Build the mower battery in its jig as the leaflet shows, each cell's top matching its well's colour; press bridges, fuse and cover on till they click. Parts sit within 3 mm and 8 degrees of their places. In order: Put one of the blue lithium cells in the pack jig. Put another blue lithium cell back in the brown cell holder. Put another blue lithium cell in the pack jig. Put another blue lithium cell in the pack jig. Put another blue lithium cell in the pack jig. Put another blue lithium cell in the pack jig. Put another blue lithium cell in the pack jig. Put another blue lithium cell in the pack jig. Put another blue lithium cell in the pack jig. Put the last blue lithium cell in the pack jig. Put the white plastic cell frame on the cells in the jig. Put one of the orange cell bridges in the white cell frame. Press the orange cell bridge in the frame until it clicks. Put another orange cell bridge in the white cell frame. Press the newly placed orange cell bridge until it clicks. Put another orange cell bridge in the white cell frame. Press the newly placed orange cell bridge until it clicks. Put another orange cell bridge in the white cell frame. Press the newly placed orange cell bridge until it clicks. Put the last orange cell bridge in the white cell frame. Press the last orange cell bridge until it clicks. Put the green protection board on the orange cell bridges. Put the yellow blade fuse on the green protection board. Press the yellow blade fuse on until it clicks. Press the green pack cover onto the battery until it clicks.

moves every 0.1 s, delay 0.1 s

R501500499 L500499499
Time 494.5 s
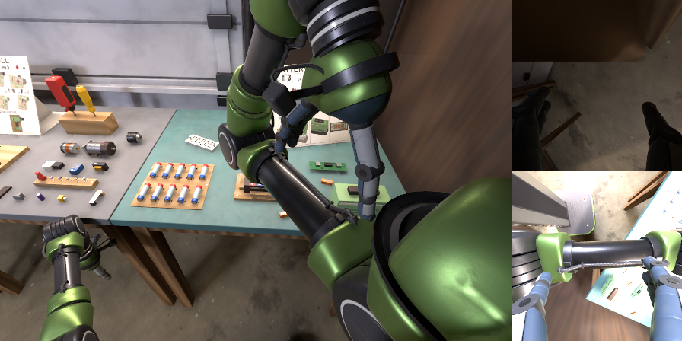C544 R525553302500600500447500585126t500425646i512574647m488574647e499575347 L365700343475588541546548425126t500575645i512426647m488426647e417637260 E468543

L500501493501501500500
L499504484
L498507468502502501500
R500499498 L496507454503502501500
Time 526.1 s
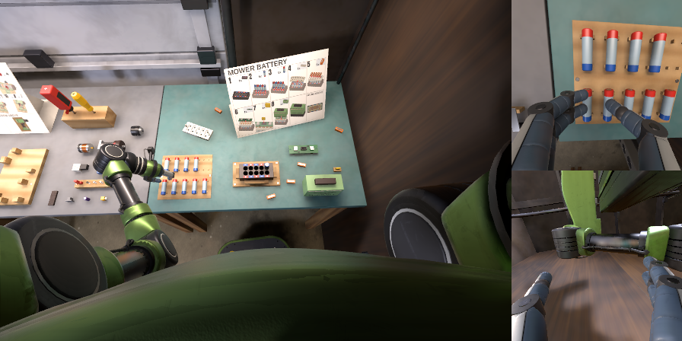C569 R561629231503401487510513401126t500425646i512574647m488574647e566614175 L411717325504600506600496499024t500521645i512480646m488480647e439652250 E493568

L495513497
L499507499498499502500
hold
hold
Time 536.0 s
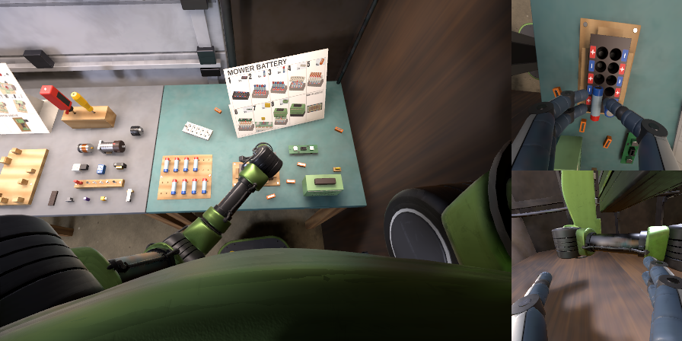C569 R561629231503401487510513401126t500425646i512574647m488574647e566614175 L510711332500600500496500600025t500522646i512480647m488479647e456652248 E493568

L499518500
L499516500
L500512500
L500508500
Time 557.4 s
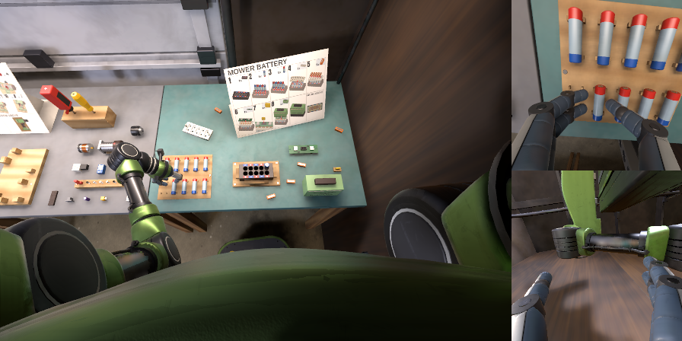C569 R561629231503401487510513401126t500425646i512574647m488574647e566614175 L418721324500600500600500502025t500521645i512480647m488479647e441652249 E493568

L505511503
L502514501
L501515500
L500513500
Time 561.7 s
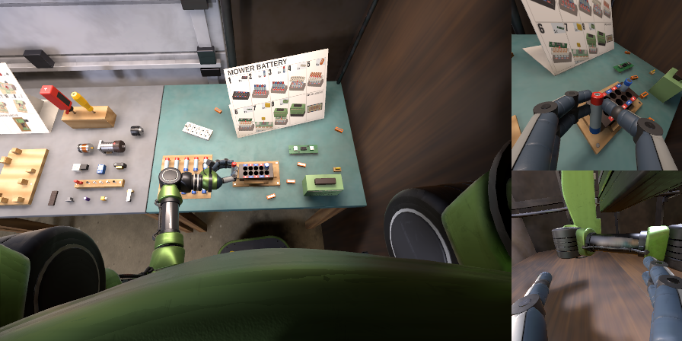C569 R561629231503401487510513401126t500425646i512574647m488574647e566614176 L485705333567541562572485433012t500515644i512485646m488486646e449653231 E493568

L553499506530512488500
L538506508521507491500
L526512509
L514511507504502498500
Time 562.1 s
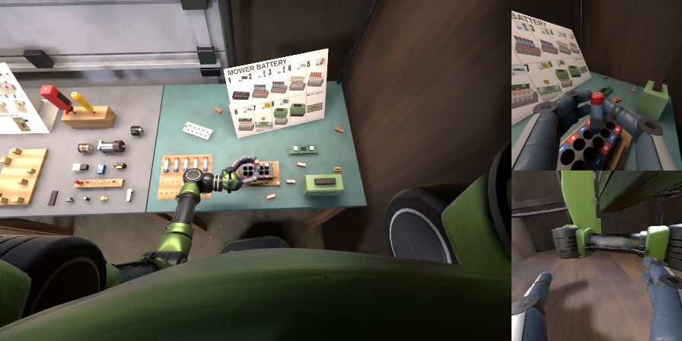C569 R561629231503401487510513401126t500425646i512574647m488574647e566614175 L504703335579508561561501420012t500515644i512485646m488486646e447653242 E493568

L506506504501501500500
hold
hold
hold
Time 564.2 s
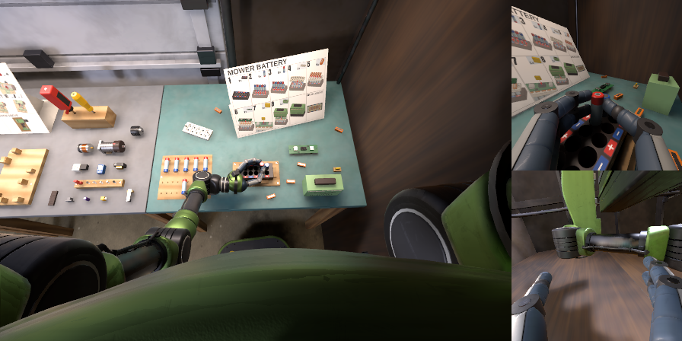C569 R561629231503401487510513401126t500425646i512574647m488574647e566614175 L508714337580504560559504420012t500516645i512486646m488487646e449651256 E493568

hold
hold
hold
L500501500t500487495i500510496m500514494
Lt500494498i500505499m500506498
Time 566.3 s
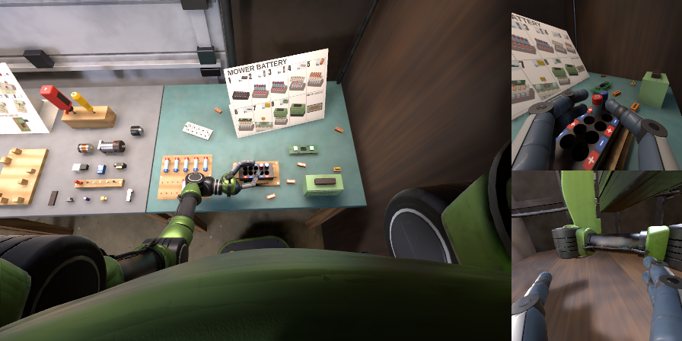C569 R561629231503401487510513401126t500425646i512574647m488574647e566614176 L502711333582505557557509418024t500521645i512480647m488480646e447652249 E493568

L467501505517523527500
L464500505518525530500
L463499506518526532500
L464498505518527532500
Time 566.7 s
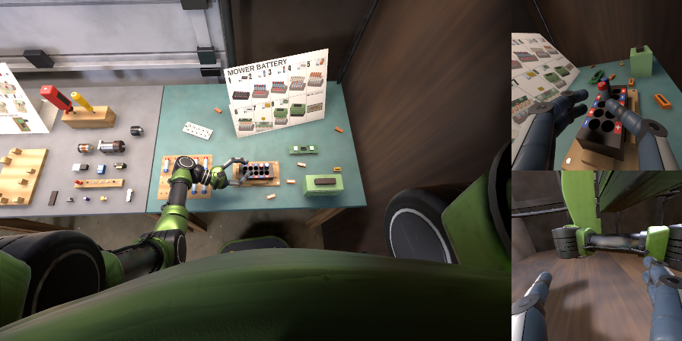C569 R561629231503401487510513401126t500425646i512574647m488574647e566614175 L492712334590520538529539412024t500521645i512480647m488480646e446651254 E493568

L464498506517527533500
L464498506516527533500
L464499506515527534500
L465499506514527534500
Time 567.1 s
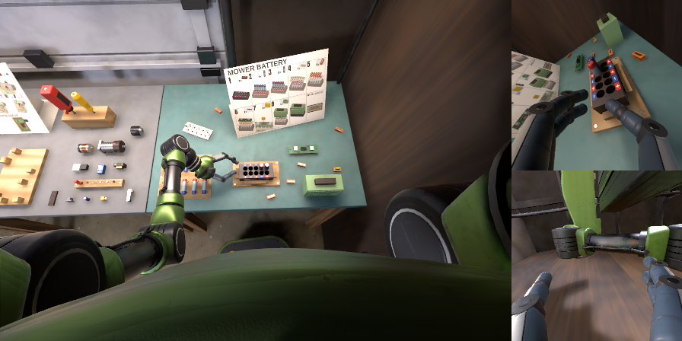C569 R561629231503401487510513401126t500425646i512574647m488574647e566614175 L480712335586548517483558421024t500521645i512480647m488480646e445651258 E493568

L465499507513527534500
L466499507512528535500
L466500508510528535500
L467500508509528536500
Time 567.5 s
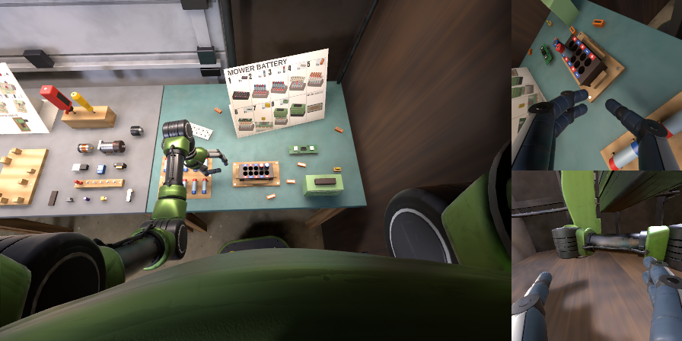C569 R561629231503401487510513401126t500425646i512574647m488574647e566614175 L467713337564577503439554442024t500521645i512480647m488480646e446650260 E493568

L469502508509528535500
L471503507509528535500
L477507505508527533500
L483510503507524529500
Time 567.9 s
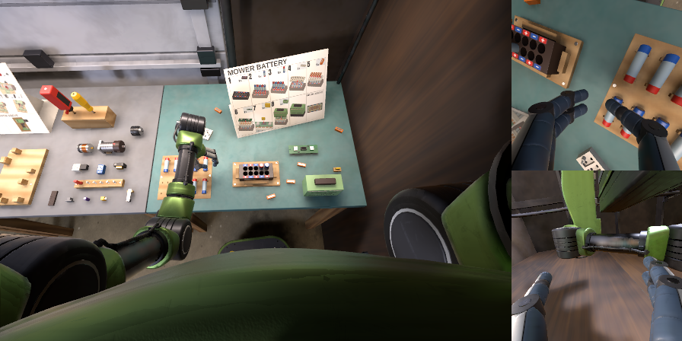C569 R561629231503401487510513401126t500425646i512574647m488574647e566614175 L455714340528596497408527472024t500521645i512480647m488480646e449650260 E493568

L490515501504518520500
L495518500503511512500
L498515500
hold
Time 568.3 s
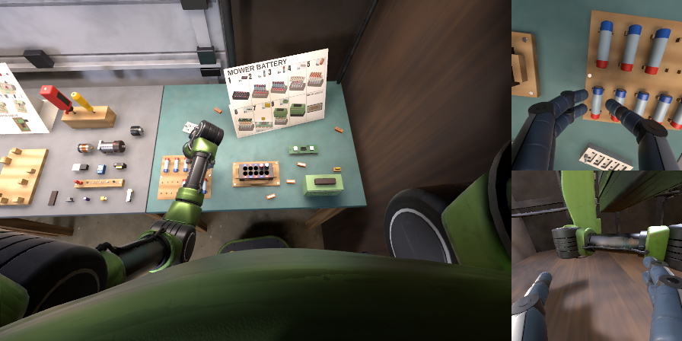C569 R561629231503401487510513401126t500425646i512574647m488574647e566614175 L450719341502600499400501495024t500521645i512480647m488480646e451651258 E493568

hold
hold
hold
hold
hold
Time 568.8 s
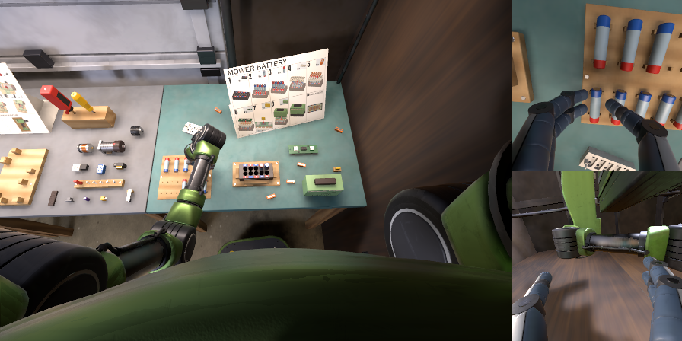C569 R561629231503401487510513401126t500425646i512574647m488574647e566614175 L450721341500600500400500497024t500521645i512480647m488480646e451651258 E493568

L500507500500498500500
L501515500
L501518500500498500500
L500516500
L500510500
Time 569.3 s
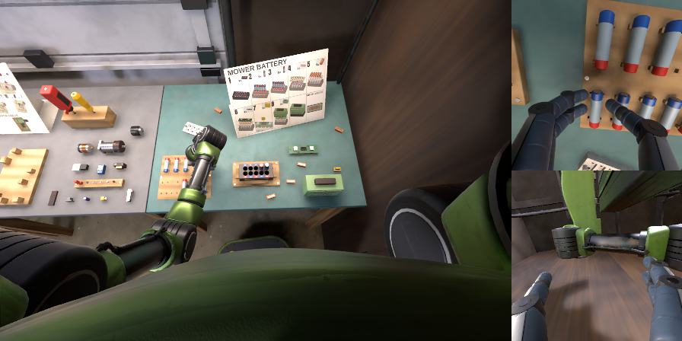C569 R561629231503401487510513401126t500425646i512574647m488574647e566614175 L450725341500600500400500495024t500521645i512480647m488480646e451650259 E493568

hold
hold
L500500499
hold
hold
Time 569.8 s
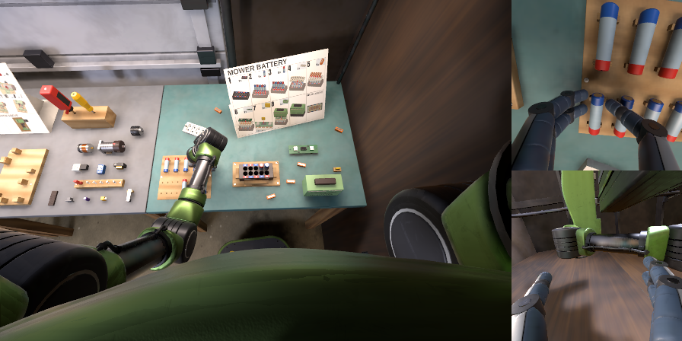C569 R561629231503401487510513401126t500425646i512574647m488574647e566614175 L450727341500600500400500495024t500521645i512480647m488480646e452650260 E493568

L499500500t500495500i500505500m500505500
L499500501
Lt500501500i500505500
Lt500502500i500501500m500505500
Lm500505500
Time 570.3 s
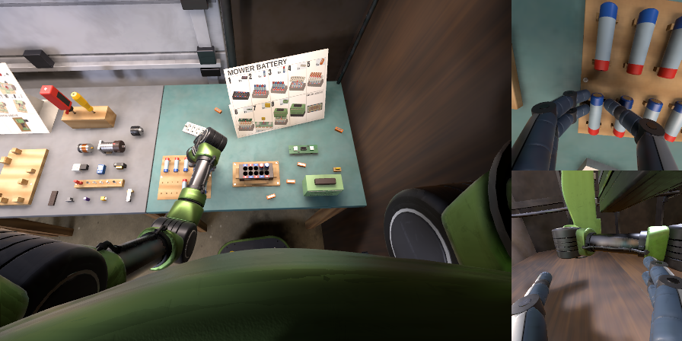C569 R561629231503401487510513401126t500425646i512574647m488574647e566614175 L450727341500600500400500495019t500519646i512482647m488484647e452650260 E493568

Lm500505500
Lt500495499i500504499m500502499
Lt500489496i500509497m500507497
Lt500483494i500514495m500511495
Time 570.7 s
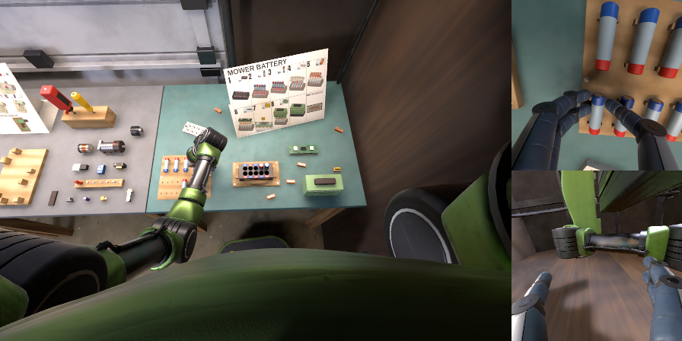C569 R561629231503401487510513401126t500425646i512574647m488574647e566614175 L450727341500600500400500495018t500520645i512483647m488486647e451650260 E493568

L500499500t500489496i500510496m500509496
L500498500t500493497i500508497m500510496
L500496500500499499500t500492497m500511495
L500491499t500490496i500509497m500512495
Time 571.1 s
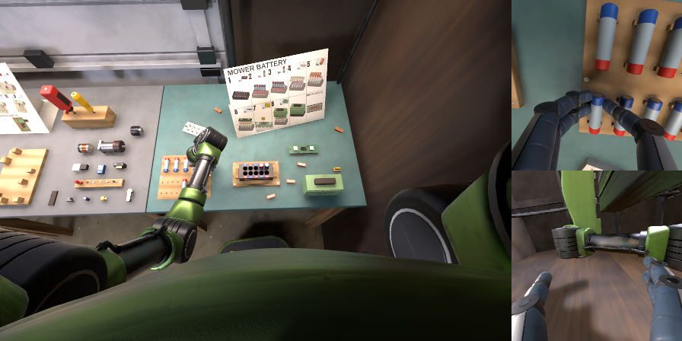C569 R561629231503401487510513401126t500425646i512574647m488574647e566614175 L450727341500600500400500495013t500516644i512487646m488486646e452650260 E493568

L501486498499496497500t500491497i500507498m500510496
L504484498498490491500
L509484497497482484500
L515484496497476477500
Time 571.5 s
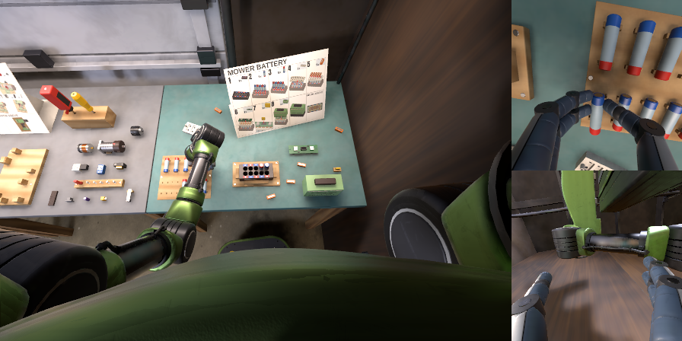C569 R561629231503401487510513401126t500425646i512574647m488574647e566614175 L451722340506600499401506488013t500517644i512487646m488487646e451650259 E493568

L522484495496472473500t500490497i500508497m500510496
L527484493495470471500t500489496i500509497m500512496
L532485492494469469500t500487495i500511496m500513495
L534485491494469469500t500486495
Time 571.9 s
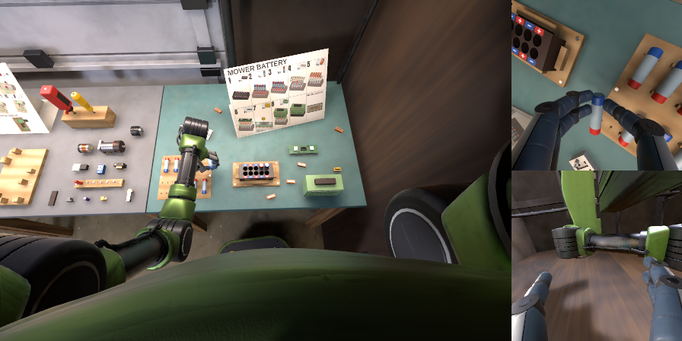C569 R561629231503401487510513401126t500425646i512574647m488574647e566614175 L459717339536593502416533456012t500517644i512487646m488487646e449650260 E493568

L535484490493470468500t500486494m500513494
L534484490492471468500
L534485491492471467500
L533487492490472466500
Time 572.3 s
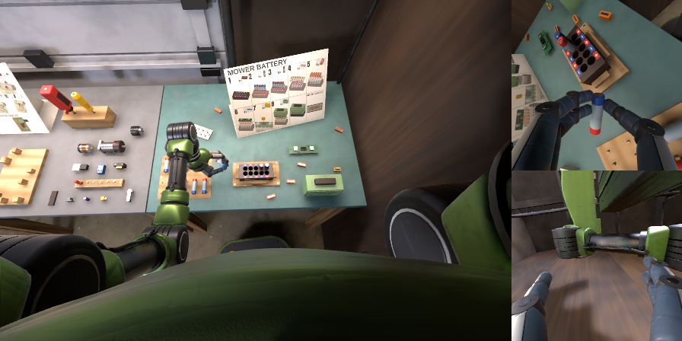C569 R561629231503401487510513401126t500425646i512574647m488574647e566614175 L473711336568572515459554427012t500516644i512487646m488488646e447651254 E493568

L533488493489474465500
L532489494488476465500
L531489495487477464500
L530490496486478464500
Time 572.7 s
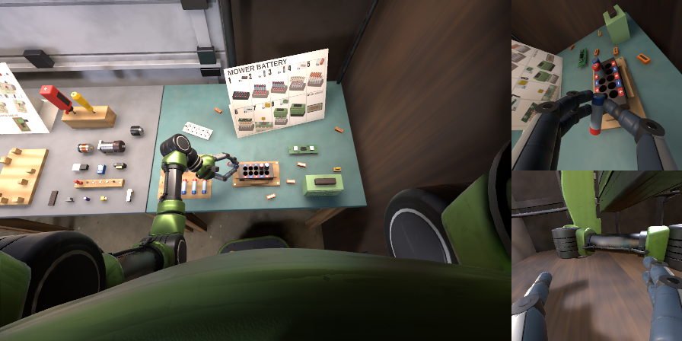C569 R561629231503401487510513401126t500425646i512574647m488574647e566614175 L484707334583548528499552415012t500516644i512487646m488488646e446652250 E493568

L529491497485478464500
L528493498485478464500
L527496498484479464500
L524499499485480468500
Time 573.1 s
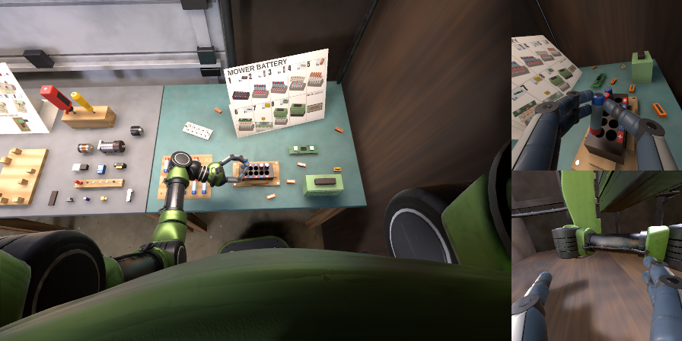C569 R561629231503401487510513401126t500425646i512574647m488574647e566614175 L494703334588518545539529412012t500516644i512487646m488488646e446652247 E493568

L520502501486483473500
L517508504490488482500
L514513506494493490500
L510511506t500488496i500509497m500511496
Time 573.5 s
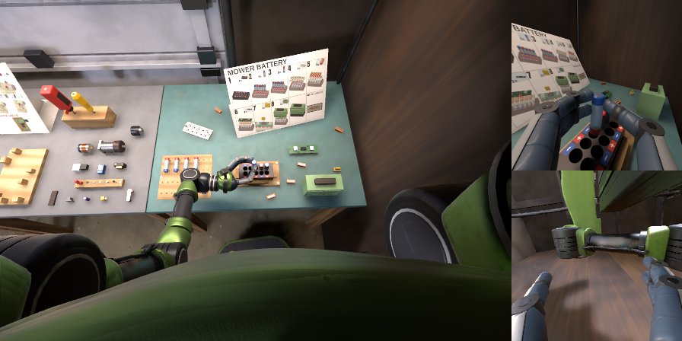C569 R561629231503401487510513401126t500425646i512574647m488574647e566614176 L501703335581501559559502419012t500516644i512487646m488487646e447652246 E493568

L505507504t500491497i500507497m500509496
hold
hold
hold
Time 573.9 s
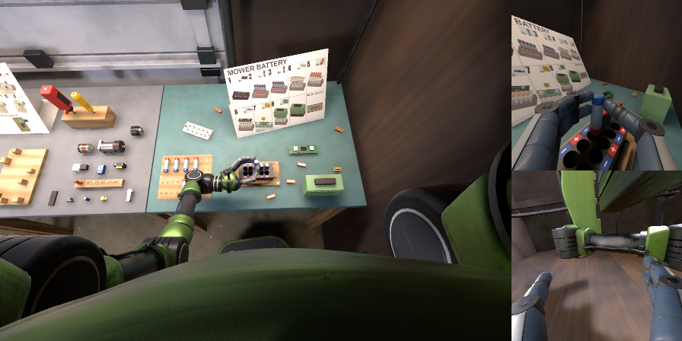C569 R561629231503401487510513401126t500425646i512574647m488574647e566614175 L502706336580500560560500420012t500517644i512487646m488487646e447652249 E493568

hold
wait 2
L499501501
L499502502501500501500
L499504502
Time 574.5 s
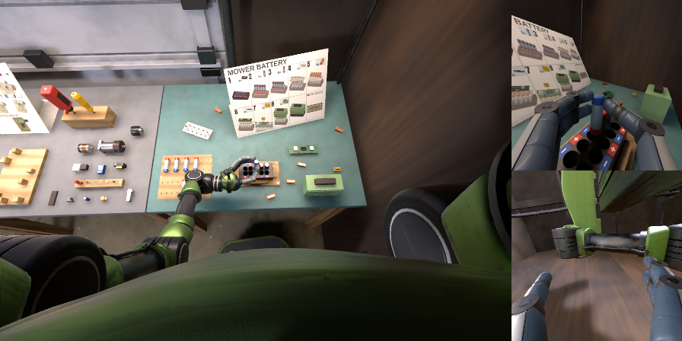C569 R561629231503401487510513401126t500425646i512574647m488574647e566614175 L502706336580500560560500420012t500517644i512487646m488487646e447652250 E493568

L499506501
L499508500
L500508499
L500507500
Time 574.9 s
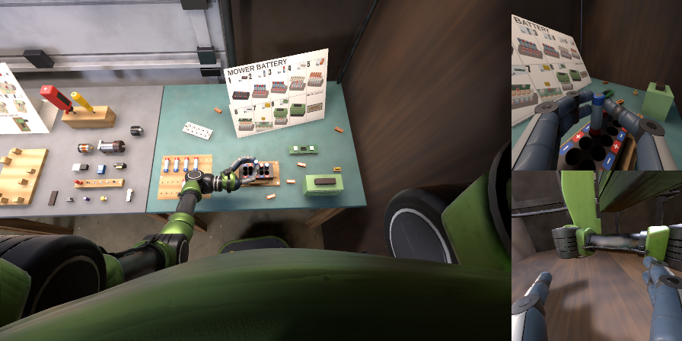C569 R561629231503401487510513401126t500425646i512574647m488574647e566614175 L502708337580500560560501420012t500517644i512487646m488487646e447652252 E493568

L500507500
L500507500
L500507500
L500507500
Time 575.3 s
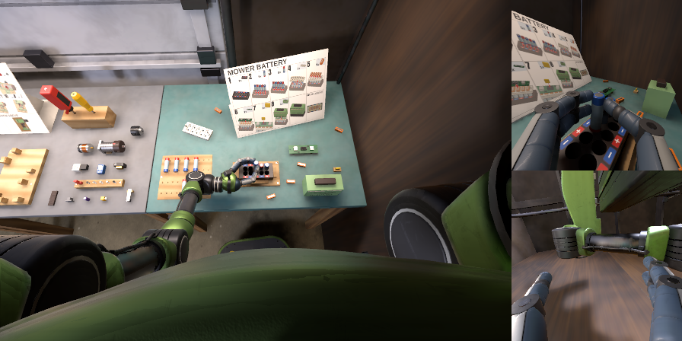C569 R561629231503401487510513401126t500425646i512574647m488574647e566614175 L502710337580500560560501420012t500517644i512487646m488487646e447651254 E493568

L500507500
L500507500
L500507499
L500505500
